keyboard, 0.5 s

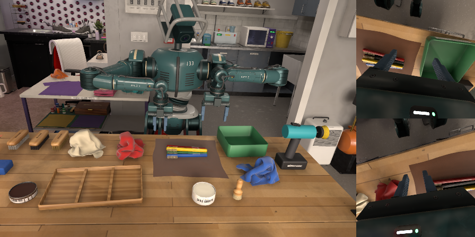R -56 537 1026, 0 100 0, 100 0 3, 36. L 194 476 1037, 0 100 1, 100 0 2, 94. Base. Camera 604, 2 43 90, 100 -6 0

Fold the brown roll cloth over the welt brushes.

L> d1 f29 w2 x26
